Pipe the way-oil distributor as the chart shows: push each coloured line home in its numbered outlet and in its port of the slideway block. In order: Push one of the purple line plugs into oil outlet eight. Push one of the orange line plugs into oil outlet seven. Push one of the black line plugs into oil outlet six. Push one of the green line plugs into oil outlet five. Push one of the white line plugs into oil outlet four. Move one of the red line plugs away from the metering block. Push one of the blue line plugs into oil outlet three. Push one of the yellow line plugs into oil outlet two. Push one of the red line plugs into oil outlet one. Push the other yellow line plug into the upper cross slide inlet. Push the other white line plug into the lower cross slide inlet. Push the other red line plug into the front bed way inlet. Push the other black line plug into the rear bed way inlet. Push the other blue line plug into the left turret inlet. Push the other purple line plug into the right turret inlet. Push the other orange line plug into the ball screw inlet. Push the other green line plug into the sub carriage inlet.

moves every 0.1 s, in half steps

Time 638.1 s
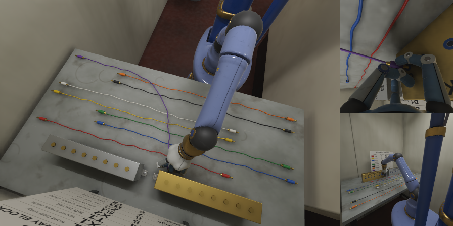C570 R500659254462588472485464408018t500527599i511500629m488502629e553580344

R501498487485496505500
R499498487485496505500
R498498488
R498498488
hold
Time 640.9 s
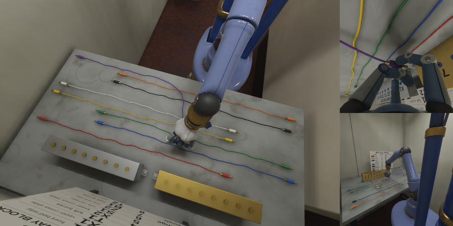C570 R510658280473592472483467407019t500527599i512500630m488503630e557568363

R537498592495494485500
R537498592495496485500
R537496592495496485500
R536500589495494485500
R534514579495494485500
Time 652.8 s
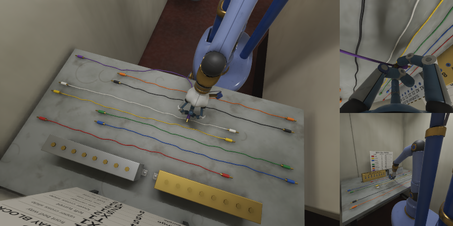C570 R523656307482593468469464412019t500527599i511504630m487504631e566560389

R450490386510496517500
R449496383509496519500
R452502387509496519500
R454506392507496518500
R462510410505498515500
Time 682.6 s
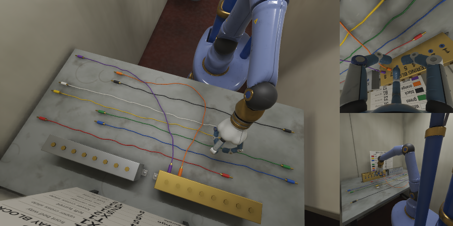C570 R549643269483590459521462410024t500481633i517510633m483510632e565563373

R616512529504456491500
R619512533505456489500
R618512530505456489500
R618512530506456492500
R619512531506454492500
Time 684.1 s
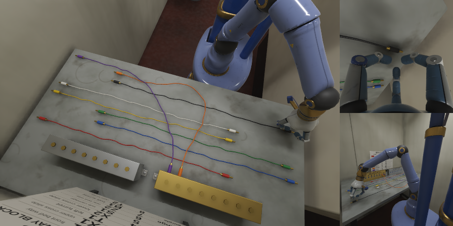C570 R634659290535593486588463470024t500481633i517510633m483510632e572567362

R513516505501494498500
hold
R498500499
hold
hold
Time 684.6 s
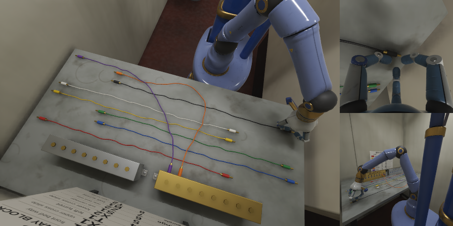C570 R636661291536593487588462472024t500481633i517510633m483510632e572568360

hold
Rt500510506
Rt500515500
Rt500521491
Rt500523486
Rt500521484
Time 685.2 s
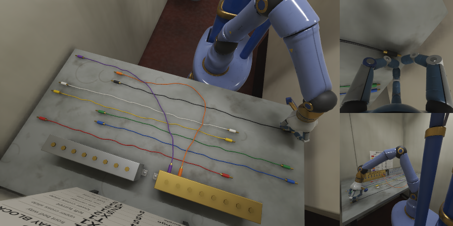C570 R636661291536592487588462472012t500498630i517510633m483510632e572568360

Rt500519482
Rt500517481
Rt500514483
hold
hold
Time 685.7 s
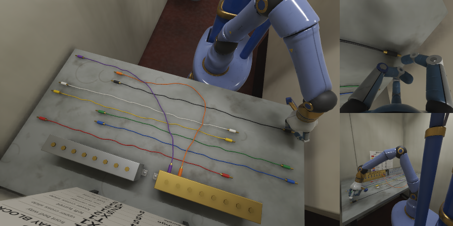C570 R636661291536592487588462472029t500527603i517510633m483510632e572568360

R499502502t500501497
R495504502
R492506503502498501500t500500499
R490506502t500500501
R490506502500498500500
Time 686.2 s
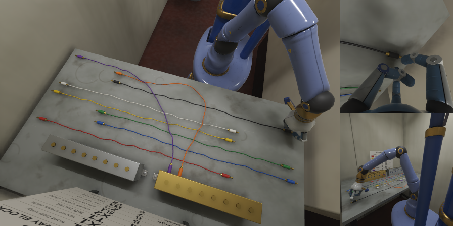C570 R635662292536593488588462473030t500528600i517510633m483510632e572568360

R492506503500498500500t500500502
R492508503
R492508503500498500500t500500498
R492508503500498500500t500499497
R493508501502498501500
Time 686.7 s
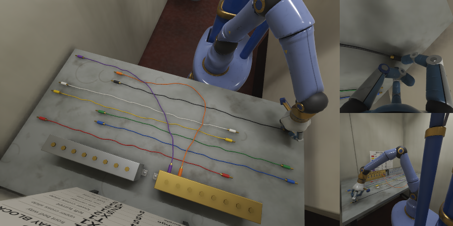C570 R632664292536593489589462474030t500528601i517510633m483510632e571568360

R495510502
R497510503
R497510501t500500501
R497510501t500501501
R497510501t500501502
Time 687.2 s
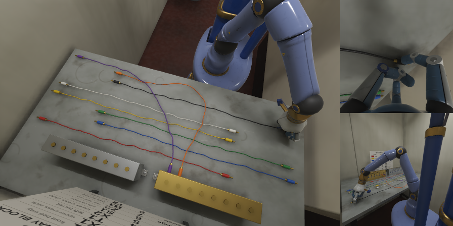C570 R631667293536593490589463474029t500527600i517510633m483510632e570569359

R500506500t500501502
R501506498
R500506500t500499498
R500506500
R500506500
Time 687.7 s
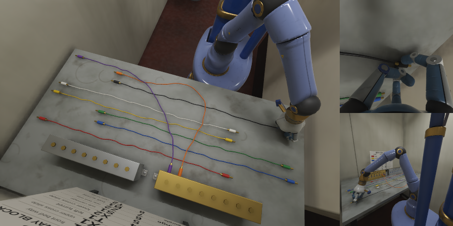C570 R631669293536593490589463474029t500528600i517510633m483510632e570569358

R500506500
R500500500
hold
Rt500501501
Rt500501502
Rt500501502
hold
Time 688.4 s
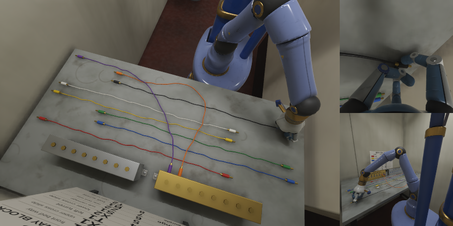C570 R631669293536593490589463474029t500528601i517510632m483510632e570569357

Rt500499498
R497498501
hold
R500496500
hold
Rt500500501
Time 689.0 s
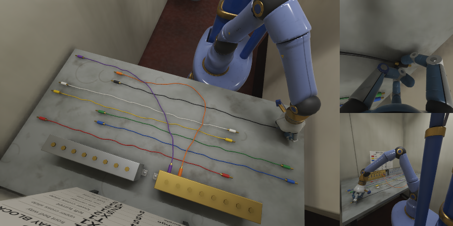C570 R631669293536593490589463474029t500527599i517510633m483510632e570569358

Rt500501501
Rt500501502i496497501m504497501
Rt500501502i495497502m505497502
Ri491495496m508495496
Rt500499498i490495493m509495493
Ri490495493m510495493
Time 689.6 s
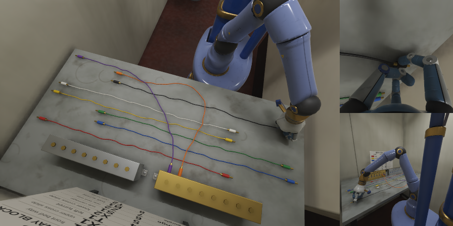C570 R631669293536593490589463474022t500528601i513506632m487506632e570569358

Ri490496493m510496493
Ri489498492m512499492
hold
Rt500500501m511500493
Rt500501501
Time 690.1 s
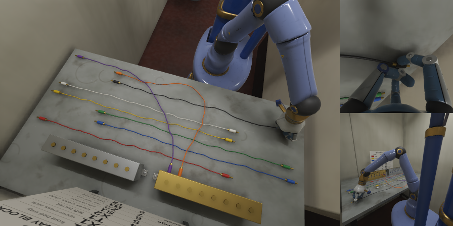C570 R631669293536593490589463474020t500527599i513504631m487504631e570569358

Rt500501502
hold
hold
R499482502
R497462501500504500500
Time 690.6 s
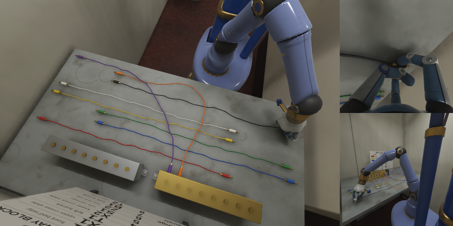C570 R631666293536593490589463474021t500528601i513504631m487504631e570569359

R490444498497516501500
R475436492495528502500
R442446484494538504500
R409466473495544507500
R393484466494546508500
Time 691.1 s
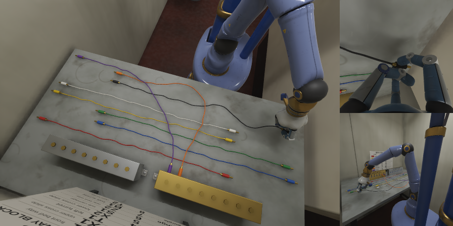C570 R619654289528593477580464452020t500528601i512504630m488504630e571563372

R390494467494546508500
R388498468494548508500
R387500465496548509500
R388502466496548509500
R388502466495548511500
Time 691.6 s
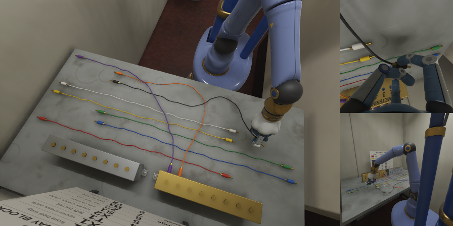C570 R588653280509593465555466423020t500528601i512504630m488504630e569562375

R390500467497548512500
R391500465500546511500
R389502464500546511500
R389502464499548513500
R389500464499548513500
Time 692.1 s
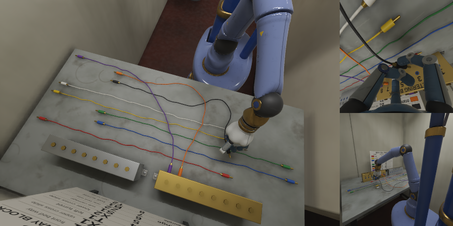C570 R557653271484593466519469407020t500528601i512504630m488504630e566565368

R391500465502546512500
R395504465502544510500
R403506463502542510500
R419510461501532509500
R438514461500520506500
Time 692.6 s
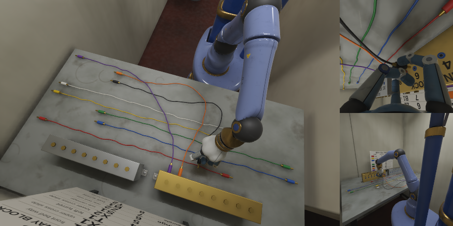C570 R528655261465591478483471406020t500528601i512504630m488504630e562572353

R465516466500508504500
R482518471
R493512482499500502500
hold
hold
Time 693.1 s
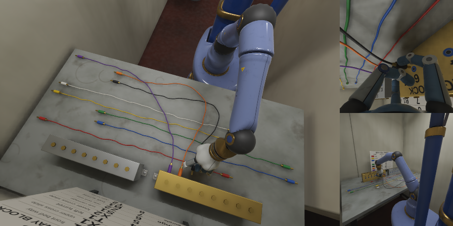C570 R524657256463591479481471406020t500528601i512504630m488504630e561577346

hold
hold
hold
hold
R498496490497500501500
R495496481
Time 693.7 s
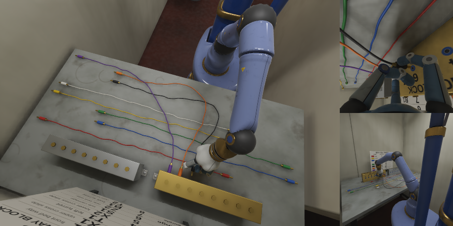C570 R524657254463590478482470406020t500528601i512504630m488504630e561578345

R494498482497500501500
R491500490
R492502494
R493504495
R493502495
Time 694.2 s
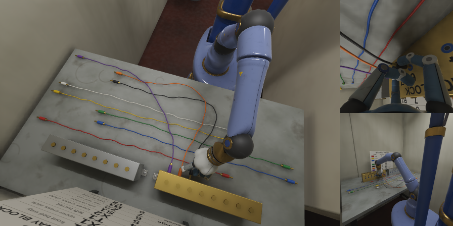C570 R522658252462590477482469407020t500528601i512504630m488504630e560579343

R493500497
R498500495497498501500
R502498494495498502500
R503498493493498501500
R501498492493498501500
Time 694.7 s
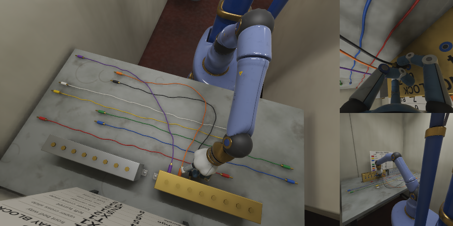C570 R521658250462589474483466408020t500528601i512503630m488504630e560579343

R499498491495498502500
R499500491496498500500
R499500491
R499500493
R500500496499500502500
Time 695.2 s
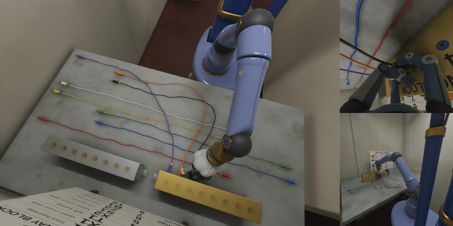C570 R521657248462588471484463408020t500528601i512502629m488502629e560579343

R499500497
hold
hold
Rt500499498i506504501m495503499
Ri509508507m491508507
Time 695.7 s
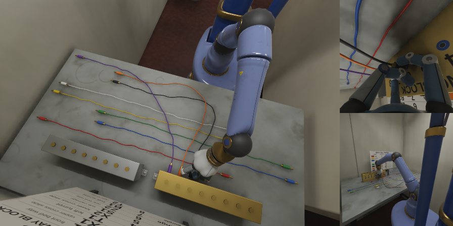C570 R521657248461587471485462409021t500528600i513503629m486503629e560579343

Ri507511506m493511506
Ri506509505m495509505
Ri499501503m502501503
Rt500501501i495496502m505496502
Ri495496502
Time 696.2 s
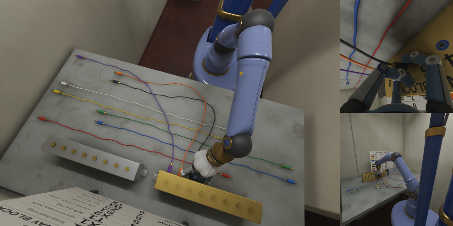C570 R521657248461587471485462409029t500528600i517510637m483510636e560579343

Rt500501502i496497502m504497502
Rt500500502i498499502m502499502
Rt500500502i500500503m500500503
Ri501501503m499501503
Rt500500498i502501503m498501503
R501498503t500500499i504502505m496502505
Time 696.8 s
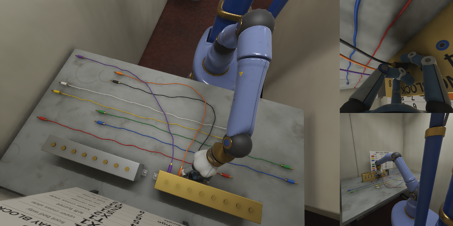C570 R521657248461587471485462409028t500528601i516510641m484509641e560579343

R509488519501500498500t500500499i504502505m496502505
R518480536i504502504m496502504
R515482530t500500501m497502503
R509490515
hold
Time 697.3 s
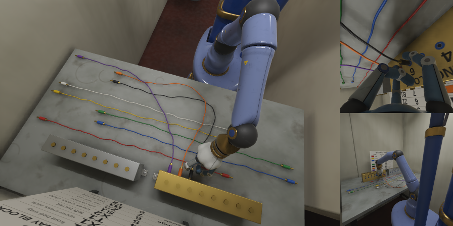C570 R524654254462588471485463409035t500528602i521512646m479512647e562575349

hold
hold
Ri491495501m508495500
Ri485492495m516491494
Ri485491493m516491493
Ri483490490m516491491
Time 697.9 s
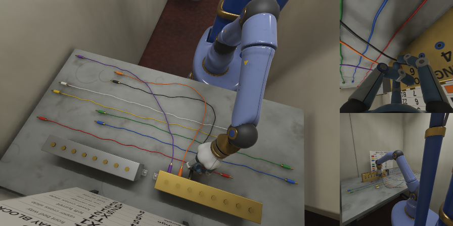C570 R524654254462588471484463408015t500528602i508504642m492505642e562575349

Ri486492492m514492492
Ri486493492m514493492
Ri488495493m513496493
Rt500500499
Rt500500498i489496493m511497493
Ri489496494m511497494
hold
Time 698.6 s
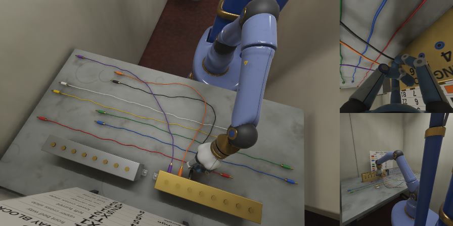C570 R524654254462588471484463408011t500528600i506501642m493500641e562575349

hold
R498500495
R496500488
R494500482t500500503
R493500480t500500502
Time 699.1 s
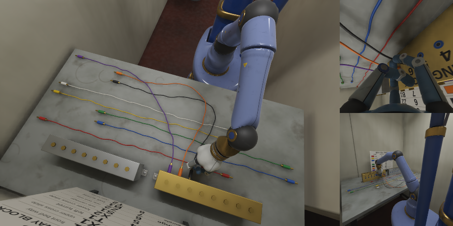C570 R524654252462588471484463408014t500528601i506495641m493495640e561576347

R494500478i491502496m510504496
R495500476t500500499i491505498m509507498
R493500475t500500498i492507499m508509499
R492502477i493509500m507510501
R494502478
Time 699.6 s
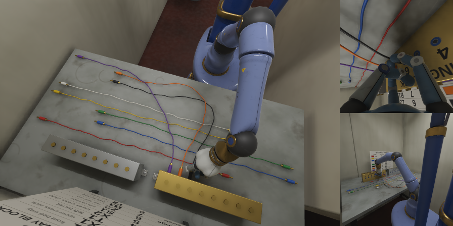C570 R523654249462588472484464408020t500528600i506490639m493489638e561579344

R494502478
R495502481
Rt500500502
hold
hold
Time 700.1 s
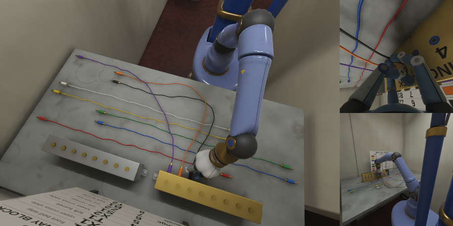C570 R522654248462588472484464408022t500528602i507490639m494485636e560580343

R499504497t500475527i499510493m501519496
R502504510t500465530i505515492m495524495
R506502516t500463525i511518490m489528493
R507496520t500471511i514517489m486526493
R507488520i506509497m493510498
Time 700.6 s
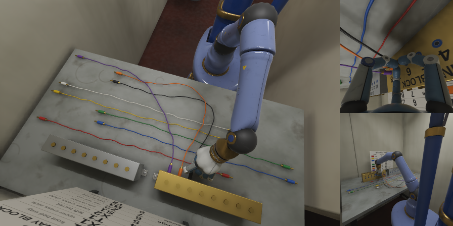C570 R523654251462588471485463408014t500491631i516508629m485512629e561576347

R506476518t500489502i502503503m497499503
R507462518i498499506m502495505
R513452521501496498500
R543452520502480496500
R577460517500464494500m501499500
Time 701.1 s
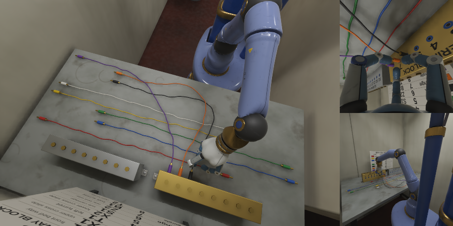C570 R529644256465588468490463408024t500481633i517511633m483511633e563571355

R603480508499454491500
R615500500500448489500
R619512496503444488500
R620514494503444488500
R620516492503444488500
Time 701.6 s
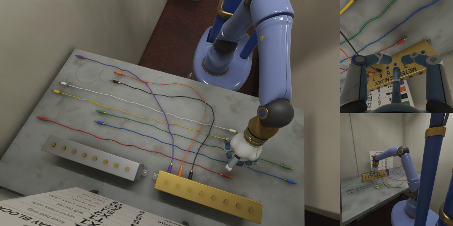C570 R560643256490590458531463412024t500480633i517510633m483510633e564567362

R622516493505444489500
R620516492506444490500
R623516491506444490500
R620516492506444490500
R619518491508444490500
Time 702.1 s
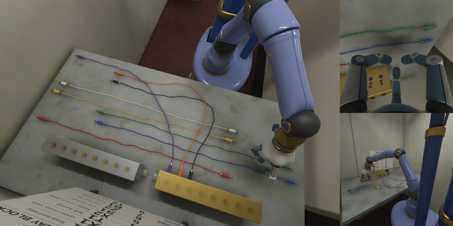C570 R590647255516592465565463433024t500480633i517510633m483510633e564572353

R615524490508446490500
R606530490508450492500
R585536494507458494500
R565542495506466496500
R545538497503476497500
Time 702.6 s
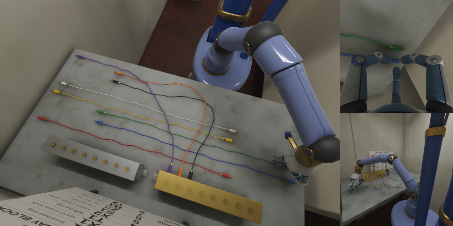C570 R620656253534593485587463468024t500480633i517510633m483510633e568585336

R527530498501484498500
R513516499501492498500
hold
hold
hold
hold
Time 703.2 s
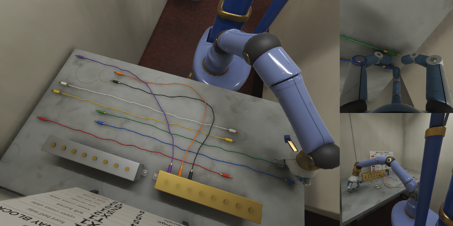C570 R624660252536593488589462474024t500480633i517510633m483510633e569588333

Rt500506503
Rt500512505
Rt500518497
Rt500523487
Rt500522485
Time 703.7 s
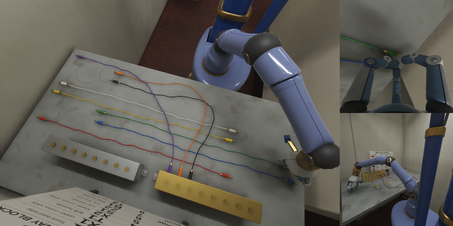C570 R623660252536593488589462474012t500502628i517510633m483510633e569588333

Rt500520483
Rt500518481
Rt500516480
Rt500511486
hold
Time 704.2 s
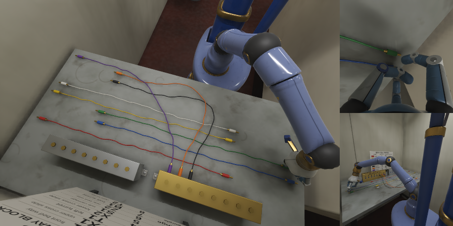C570 R623660252536593488589462474029t500527603i517510633m483510633e569588333

hold
R497502501t500500498
R495504502
R492506503t500500499
R491506505t500500501
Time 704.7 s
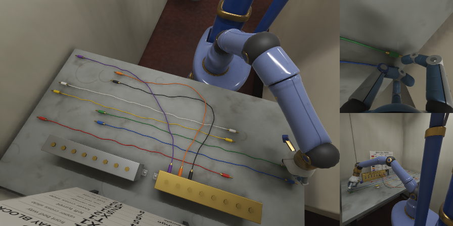C570 R622662253536593488589462474029t500528600i517510633m483510633e568588333

R491506505
R492506503500498500500
R492506503t500500498
R492508503
R492508503502500501500
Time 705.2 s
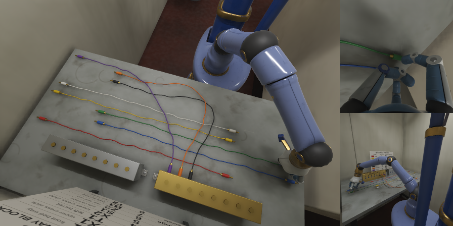C570 R620663254536593489589462474029t500528600i517510633m483510633e566588334

R492508503
R492508503500498500500
R495508502t500500501
R497510501
R497512501t500500502
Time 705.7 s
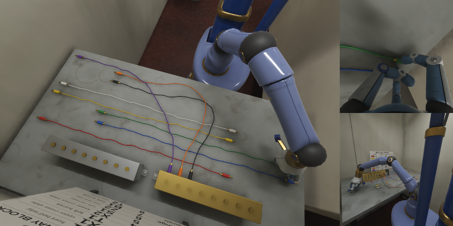C570 R619666255536593489589463475029t500528600i517510633m483510633e565588334

R497510501t500500502
R498508499
R500508500t500500498
R500506500
R500506500
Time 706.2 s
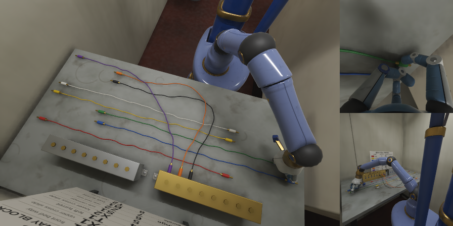C570 R619668255536593489589463475029t500528600i517510633m483510633e565589333

R500506500
R500506500
R500506500t500500501
R500508500
R500500500t500500502
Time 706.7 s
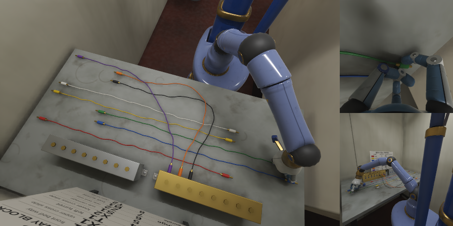C570 R619669255536593489589462475030t500528600i517511632m483510632e565589333

Rt500500502
hold
Rt500500498
hold
hold
R500498500
